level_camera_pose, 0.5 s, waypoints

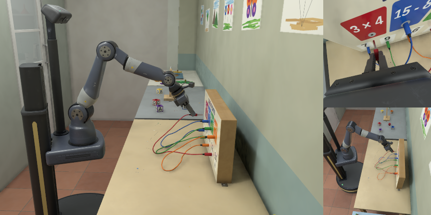R 168 449 1406, 58 82 -3, -4 0 -100, 12. Base. Camera 612, 0 29 96, 100 -1 0
R542612601558582497496500400012 B500500500

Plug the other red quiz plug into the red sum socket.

R544612601558581497496500400000
